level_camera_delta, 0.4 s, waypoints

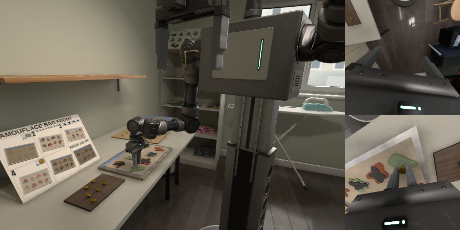R -177 470 873, 0 100 0, -53 0 -85, 19. L 23 -16 329, 0 100 0, 72 0 -70, 110. Base. Camera 524, 1 23 97, 100 -2 0

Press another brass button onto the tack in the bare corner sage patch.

R500522500500500500481 L501500500 B500500501
